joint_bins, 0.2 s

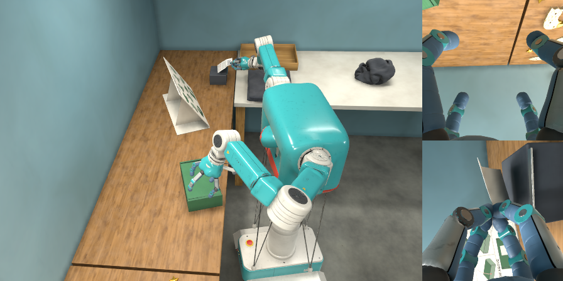R joints 10 105 -110 69 -65 -66 83, 142 -906 962, 77 -58 -27, 27 68 -69, 0, tips 0 -5 124, 7 0 122, 0 6 122, -6 0 123. L joints 105 78 -74 122 95 -84 13, 439 249 1169, 42 0 -91, -52 82 -25, 90, tips 0 52 124, 51 0 123, 0 -51 123, -52 0 123. Torso joints 463. Base. Camera 462 1056 2102, -6 -74 -67, -99 11 -4

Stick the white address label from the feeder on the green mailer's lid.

138 146 138 144 124 139 113 1 128 128 127 129 128 128 128 129 129 128 128 128 128 128 128 128 128 128 128 182 128 128 128 128 128 128 128 128 128 128 128 128 128 128 128 128
